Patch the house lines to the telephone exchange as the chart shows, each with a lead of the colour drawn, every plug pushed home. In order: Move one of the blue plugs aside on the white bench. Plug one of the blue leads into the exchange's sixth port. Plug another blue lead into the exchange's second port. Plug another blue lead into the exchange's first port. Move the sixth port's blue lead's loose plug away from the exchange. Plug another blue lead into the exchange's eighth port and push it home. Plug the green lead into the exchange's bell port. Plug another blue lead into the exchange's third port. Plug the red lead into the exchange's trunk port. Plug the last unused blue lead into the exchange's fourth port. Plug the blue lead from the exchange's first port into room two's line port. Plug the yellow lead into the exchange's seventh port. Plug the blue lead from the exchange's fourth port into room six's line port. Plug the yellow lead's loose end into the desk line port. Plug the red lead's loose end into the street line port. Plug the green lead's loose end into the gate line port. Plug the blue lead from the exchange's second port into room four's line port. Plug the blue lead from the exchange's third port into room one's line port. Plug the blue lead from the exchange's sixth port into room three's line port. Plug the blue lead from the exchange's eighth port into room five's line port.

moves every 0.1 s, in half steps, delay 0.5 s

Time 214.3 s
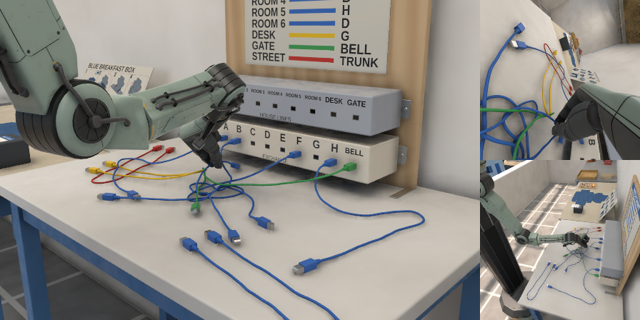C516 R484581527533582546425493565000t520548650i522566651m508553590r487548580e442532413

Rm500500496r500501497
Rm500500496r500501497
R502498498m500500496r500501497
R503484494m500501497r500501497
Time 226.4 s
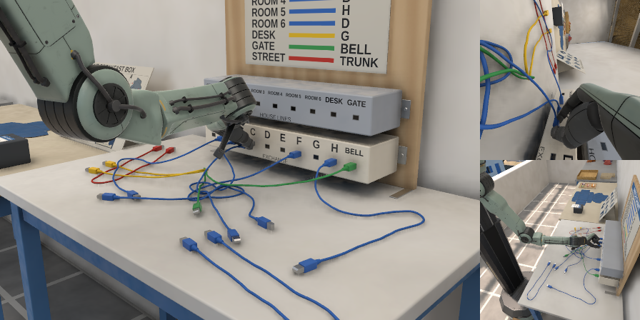C516 R501574544550562561432485572000t521544648i522572650m508554576r486552568e448528420

R520500520502498498500
R520500518502496498500
R514500516502500500500
R510498515502506500500
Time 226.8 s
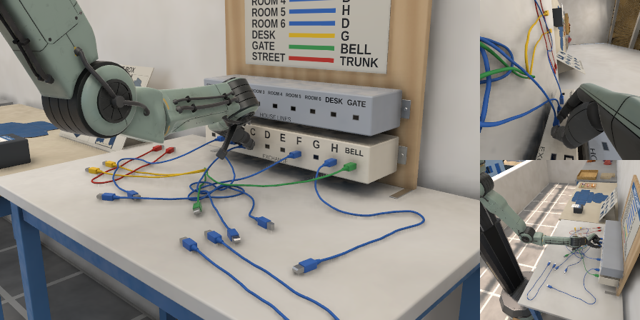C516 R502574545549562562431484571000t522545648i522572650m508553577r486551568e449527421

R509498515
hold
hold
R502498502
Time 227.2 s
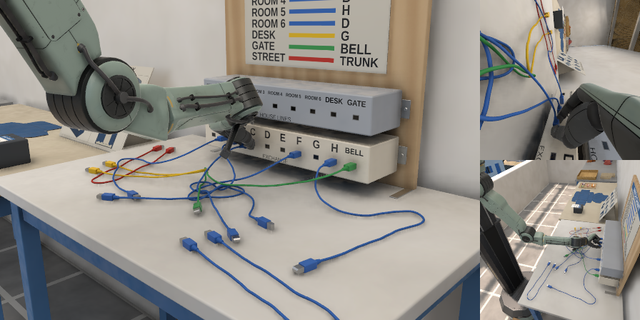C516 R503574545548562562429485569000t522545648i522572650m508554576r486551567e450526422

R495498493502498498500
R495500493
hold
R500498500
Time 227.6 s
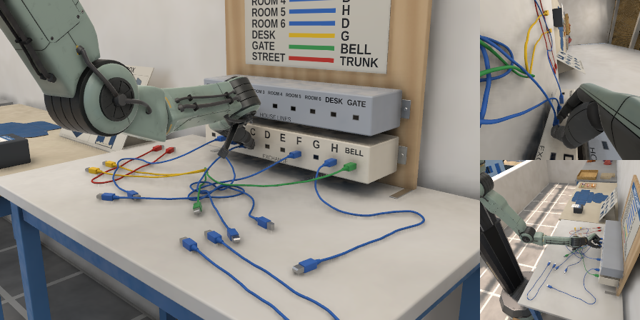C516 R502574545549562561431485571000t522545648i522571650m508554576r486551567e449527421

R504500504
R507500507
R511500511500498500500
R513498513
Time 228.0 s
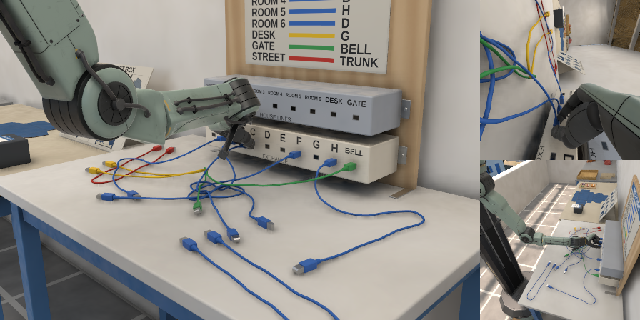C516 R502574544549561562430485570000t520545648i522572650m508554576r486551567e448528420

R516498516500498500500
R518500518
R520500520502498498500
R522502518502496498500
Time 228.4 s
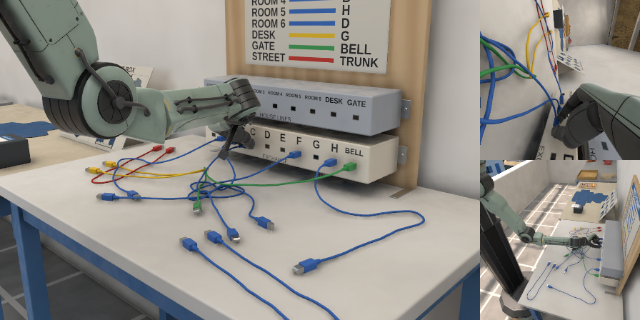C516 R502574544548561562430484570000t521545648i522572650m508554576r486551567e449527421

R519504514500496500500
R511500511500500500500
R505500511502506500500
R505500511
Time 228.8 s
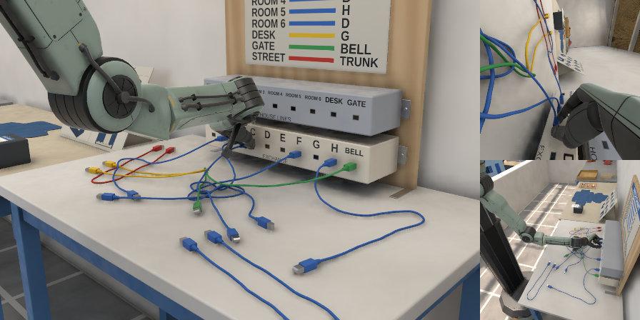C516 R503574545547562563429485569000t522545648i522571650m508554576r486551567e451526422

R507500509500502498500
R507500509
hold
Rt503530487i505470487
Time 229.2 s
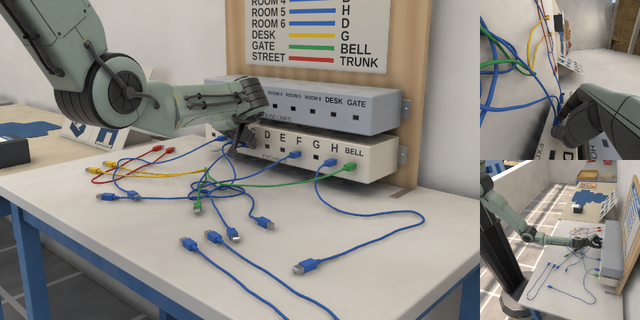C516 R504574545546562564428484567000t522544648i522571650m508554576r486551567e451526423

R505500507t501512496i502488496
R502500502t500499500i501500500
R500498502500500500500i500501500
hold
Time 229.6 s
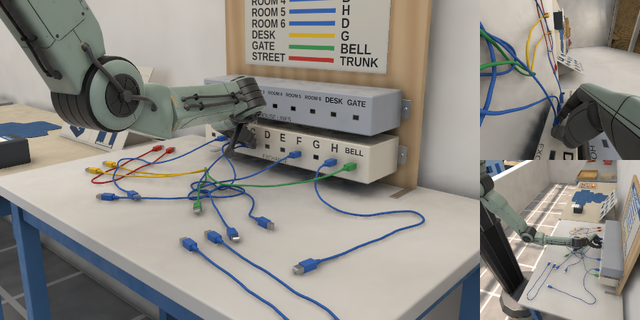C516 R504574545547562563429485568000t521544648i522571650m508554576r486551567e451526422

R500500500t500500499i499501500
R498498498t500499500i500502500
R491484493t499492500i499507500m500500502r500499503
R485468486t499489500i499508500m500498508r500499506
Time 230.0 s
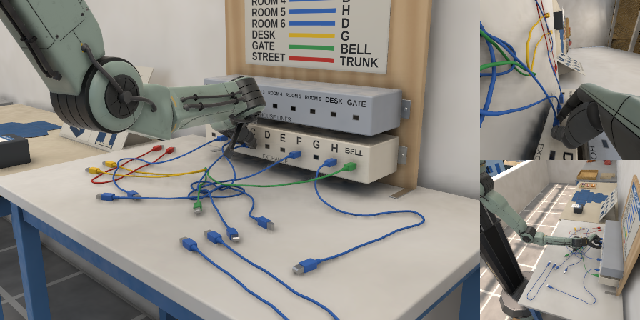C516 R503574545547562563429485568002t521542648i523572650m508554576r486551567e451526422

R482458480498502502500t499492500i499506500m500499505r501499506
R482454476495508506500t499497500i499501500m500499508r501499507
R490460477491518511500m500500506r500499506
R500468480488526517500m500500506r500499505
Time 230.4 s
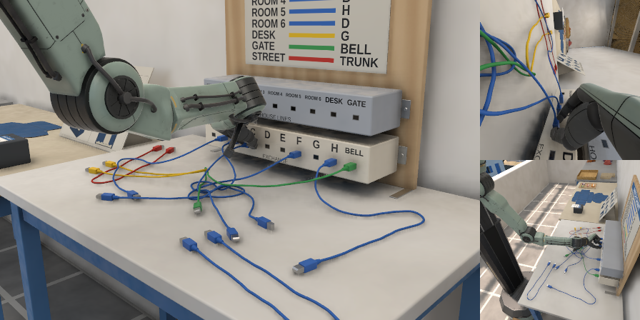C516 R503573545547562563429485568005t521541648i522574650m508554576r486551567e450527421

R506476483486532523500
R510484483485536525500m500500502
R514486481485540527500
R512486477485542529500
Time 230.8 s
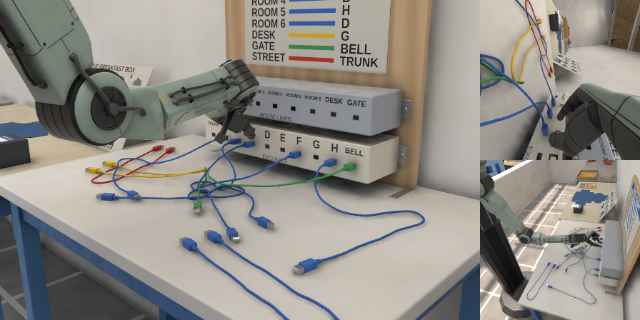C516 R499564540548565559432484572016t520532648i520581650m508553584r487549576e446530416

R511486473487546529500m499500501
R509488467489550529500
R508486459489552531500
R507486452491556531500
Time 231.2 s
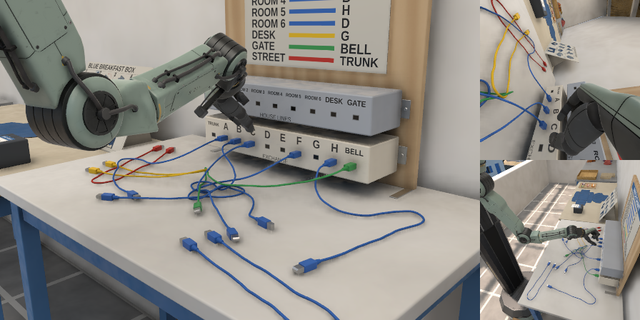C516 R501560536548577542451484586016t520532648i520581650m508553588r487549579e444531416

R506488446495562532500
R502488440497564532500
R499488436499566530500
R497490431501566528500
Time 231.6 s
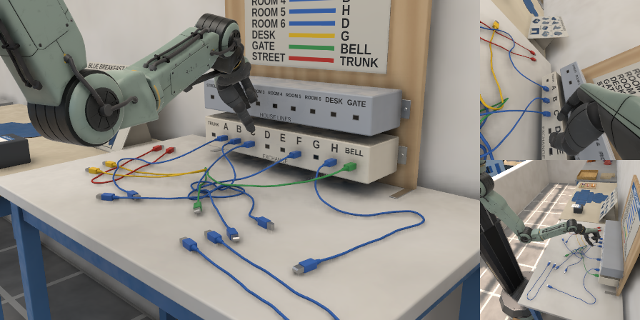C516 R503558527538591515493487599015t520532648i520580650m508552589r487549579e444530419

R494490425505566525500
R490490419510568523500
R485490414512568521500
R483492414514566518500
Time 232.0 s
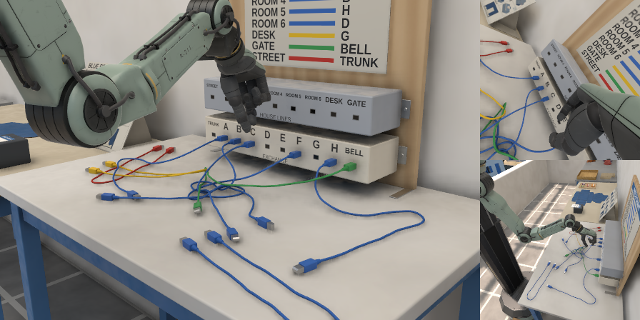C516 R504555514517598499541494591015t520532648i520580650m508552589r487549579e443531417

R480494418514562516500
R482494424515556512500
R486496442511542507500
R488500463506528505500
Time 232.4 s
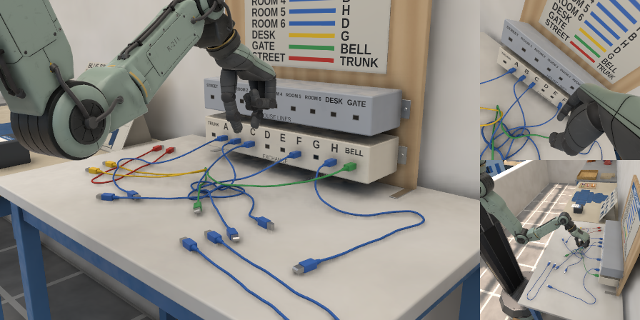C516 R502552497498600502581501558015t520532648i520580650m508552589r487549579e439534409

R494502483
R498502496500502502500
hold
hold
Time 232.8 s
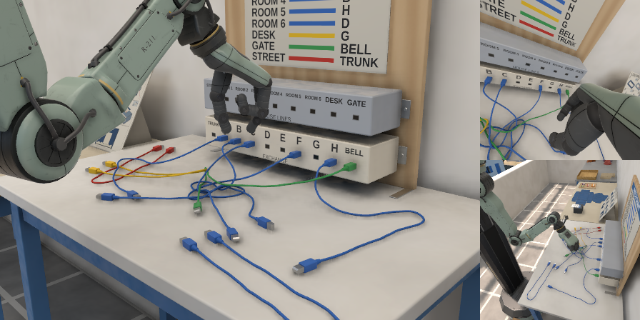C516 R498550482492598516598505521015t520532648i520580650m508552589r487549579e433537400

hold
B500500503
B500500508
B500500514
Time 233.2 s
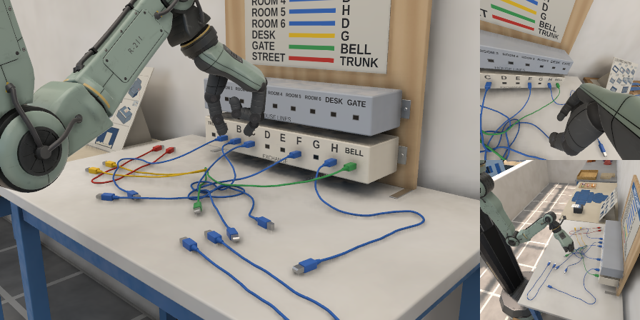C516 R497550477492598521599506509015t520532648i520580650m508552589r487549579e431538397

B500500519
B500500523
R498500500 B500500528
B500500533
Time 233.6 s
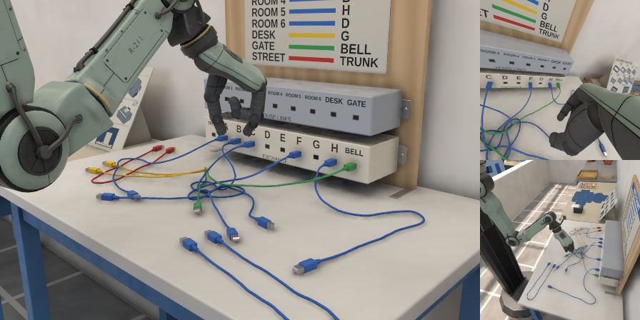C516 R496550478492598520599507509015t520532648i520580650m508552589r487549579e431538397

B500500537
R498500502 B500500541
B500500546
B500500550
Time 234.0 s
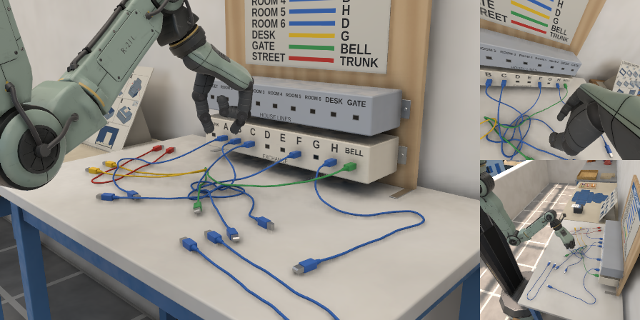C516 R488550484490598520598507517015t520532648i520580650m508552589r487549579e429538399

B500500553
B500500556
B500500559
B500500562
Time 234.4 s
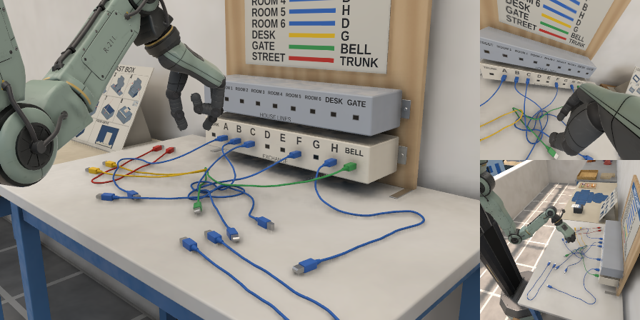C516 R473550494488598518595507529015t520532648i520580650m508552589r487549579e425538402

B500500564
B500500566
B500500567
B500500568
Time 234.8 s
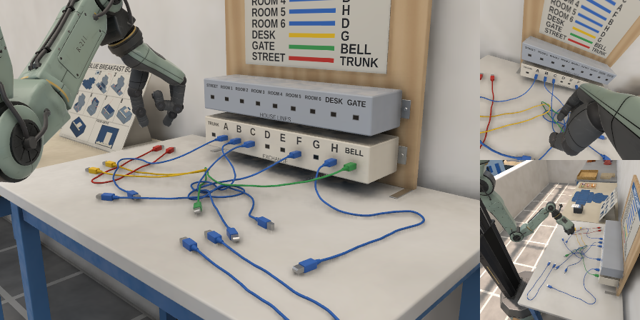C516 R450550504485598516589506545015t520532648i520580650m508552589r487549579e419538405

B500500569
B500500570
B500500570
B500500569
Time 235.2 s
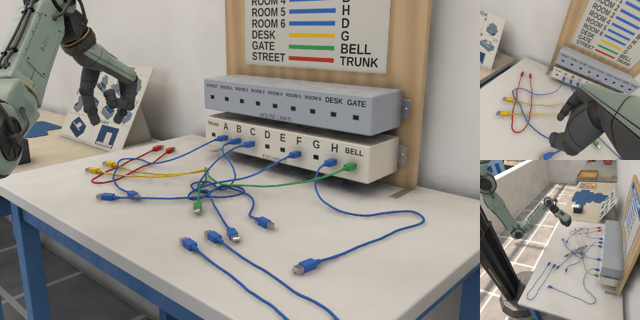C516 R422550511482598512578506562015t520532648i520580650m508552589r487549579e412538408

B500500568
B500500566
B500500565
B500500564
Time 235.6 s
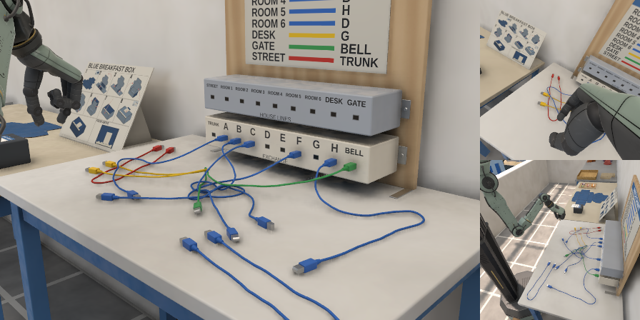C516 R396550512480598509565506576015t520532648i520580650m508552589r487549579e406538408

B500500561
B500500558
B500500555
B500500553
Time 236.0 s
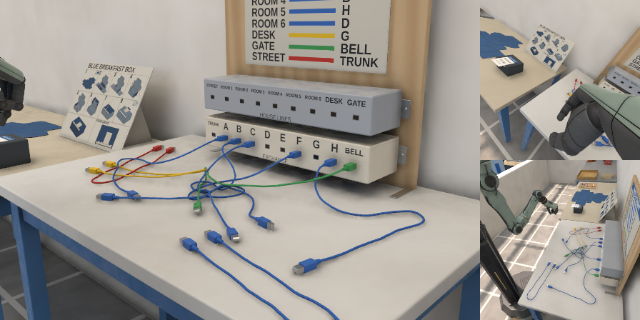C516 R363550506479598504546506589015t520532648i520580650m508552589r487549579e396538408

B500500549
B500500544
B500500540
B500500536
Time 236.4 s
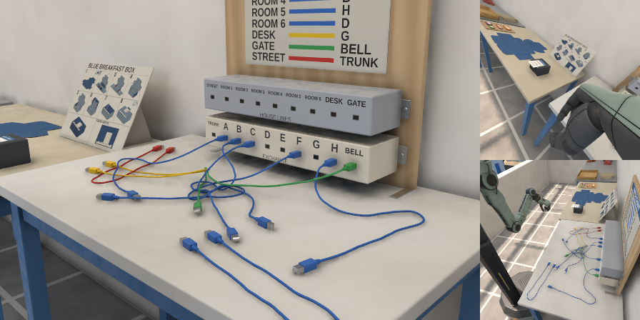C516 R342550497478598500531506595015t520532648i520580650m508552589r487549579e391538406

B500500532
B500500527
R502500500 B500500522
B500500517
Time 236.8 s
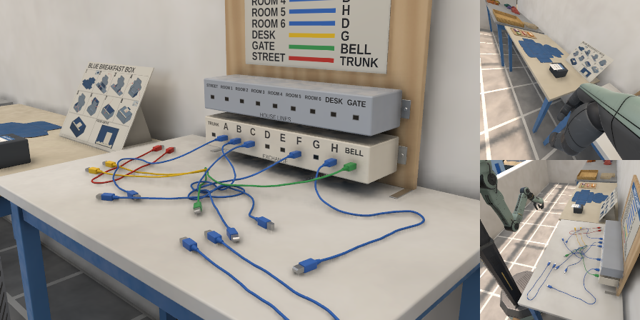C516 R322550486479598497515506599015t520532648i520580650m508552589r487549579e384538403

R502500502 B500500512
B500500506
B502500502
B509500500
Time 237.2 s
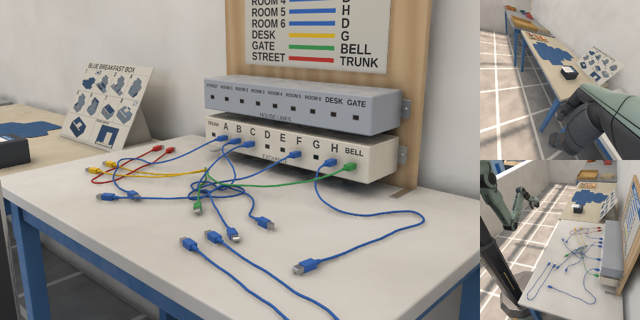C516 R313550478479598495507506600015t520532648i520580650m508552589r487549579e382538401

B521500499
B533500499
B543500499
B550500499
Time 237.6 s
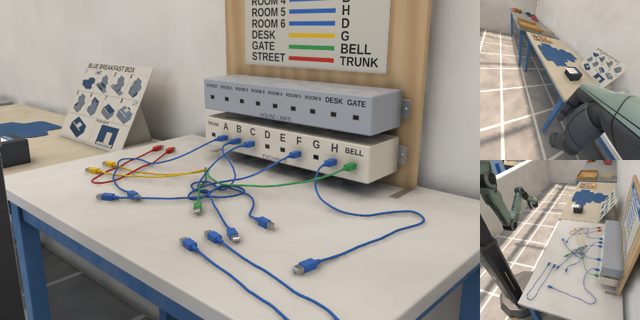C516 R310550476479598495504506600015t520532648i520580650m508552589r487549579e381538401

B554500500
B554500500
B552500499
B547500499
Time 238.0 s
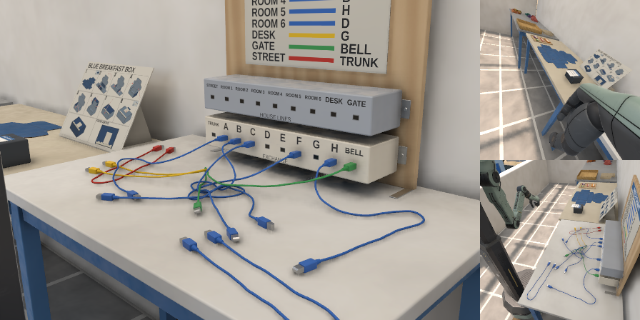C516 R306550486479598495505506600015t520532648i520580650m508552589r487549579e377538408

B539500499
B529500500
B516500500
B505500499
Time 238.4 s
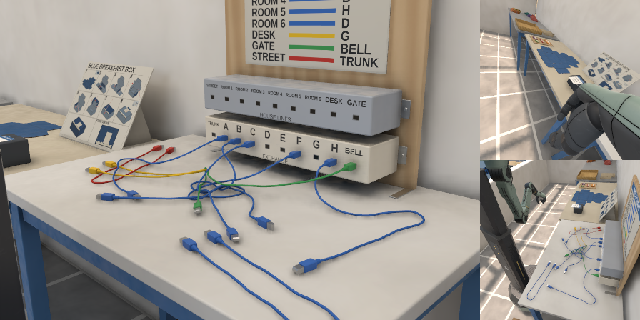C516 R294551510479598495505507600015t520532648i520580650m508552589r487549579e365538434

B500500494
R502496496 B500500487
B500500479
B500500471
